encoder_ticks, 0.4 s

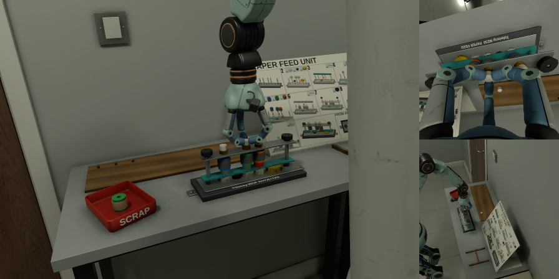R joints -9 21 118 -3 33 -35, 402 66 102, 0 -1 -100, 68 73 -1, 11, tips 0 -15 132, 12 6 132, -12 6 131. Torso joints 271. Base. Camera -199 371 357, 89 -31 -34, -36 -93 -7
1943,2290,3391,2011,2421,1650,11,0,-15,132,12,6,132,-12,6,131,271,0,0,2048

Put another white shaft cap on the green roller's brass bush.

1944,2294,3392,2011,2417,1650,0,0,-8,128,4,1,126,-5,0,126,271,0,0,2048
